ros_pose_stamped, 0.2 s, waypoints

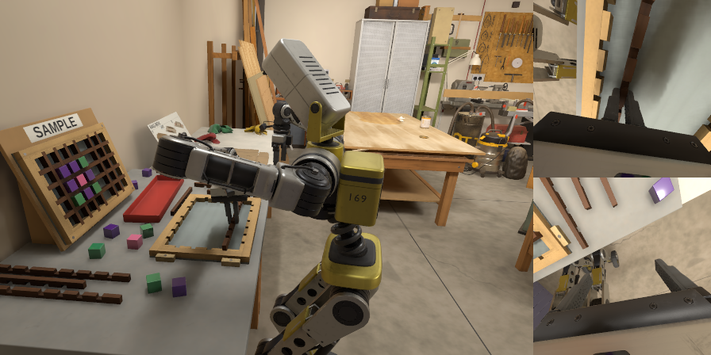R 249 -331 132, 0 0 -100, 0 -100 0, 110. L 304 35 37, -12 -2 -99, 97 22 -12, 11. Base. Camera -55 919 536, 26 -90 -35, -96 -29 3
right_pose: {position: {x: 0.2490, y: -0.3310, z: 0.1316}, orientation: {x: 1.000, y: -0.001, z: -0.001, w: 0.002}}
right_gripper: {position: 0.1100}
left_pose: {position: {x: 0.3039, y: 0.0349, z: 0.0370}, orientation: {x: -0.623, y: -0.779, z: 0.046, w: 0.039}}
left_gripper: {position: 0.0111}
base: {forward: 0.0000, left: 0.0000, turn_left: 0.000}

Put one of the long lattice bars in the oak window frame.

right_pose: {position: {x: 0.2490, y: -0.3308, z: 0.1317}, orientation: {x: 1.000, y: -0.001, z: -0.001, w: 0.002}}
left_pose: {position: {x: 0.3055, y: 0.0355, z: 0.0330}, orientation: {x: -0.624, y: -0.780, z: 0.031, w: 0.024}}
left_gripper: {position: 0.0004}
